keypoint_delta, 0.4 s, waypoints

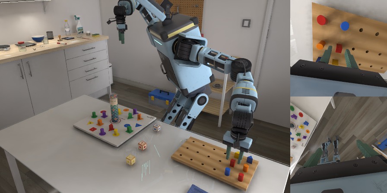R -180 352 1774, 0 100 0, -24 0 97, 110. L 395 719 871, -2 100 1, -80 -2 60, 42. Base. Camera 778, -1 42 91, 100 1 0

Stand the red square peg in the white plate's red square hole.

R500500500 L500514500501500501501500501 B500500500
